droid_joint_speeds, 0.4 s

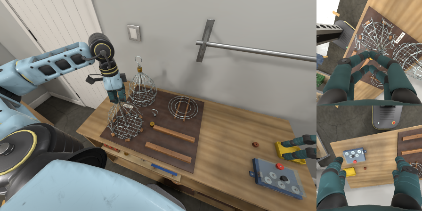R joints 110 71 -90 121 105 -103 -39, 387 -273 349, 0 0 -100, 0 100 0, 112, tips 19 -66 131, 19 66 131, -19 66 131, -19 -66 131. L joints 96 94 -86 127 -81 99 74, 339 361 285, -3 -4 -100, 77 64 -5, 0, tips 19 6 131, 19 -7 131, -19 -5 130, -19 5 130. Torso joints 767. Base. Head 30 50. Camera 119 39 663, 56 32 -77, 50 -87 0

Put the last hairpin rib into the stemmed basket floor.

[0.00, 0.00, 0.00, 0.00, 0.00, 0.00, 0.00, 0.00, 0.000, 0.000, 0.000, 0.000, 0.000, 0.000, 0.000, 0.000, 0.000, 0.000, 0.000, 0.000, 0.02, -0.01, 0.04, 0.00, 0.03, 0.05, 0.02, 1.00, 0.000, 0.000, 0.000, 0.000, 0.000, 0.000, 0.000, 0.000, 0.000, 0.000, 0.000, 0.000, 0.000, 0.000, 0.000, 0.000, 0.00, 0.00]
